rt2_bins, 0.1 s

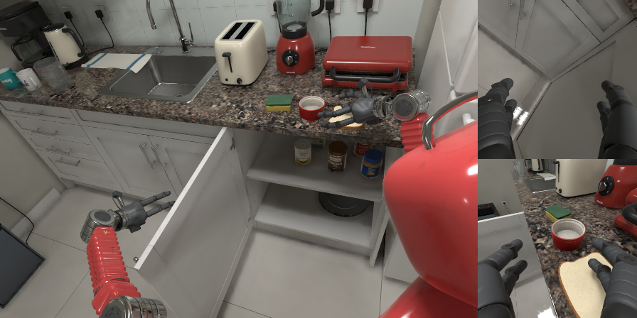R 667 -261 458, 84 34 -41, 38 -93 0, 103, tips 18 -59 147, 18 59 147, -18 58 147, -18 -58 147. L 752 389 279, 53 -54 -65, -26 -84 48, 126, tips 18 74 147, 18 -74 147, -18 -74 147, -18 74 147. Camera 21 250 1054, 70 -18 -69, -39 -90 -16

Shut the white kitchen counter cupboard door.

0 118 128 128 129 126 126 9 128 126 128 128 131 128 128 131 128 128 126 128 128 125 122 132 130 127 0 128 128 128 128 128 128 128 128 128 128 128 128
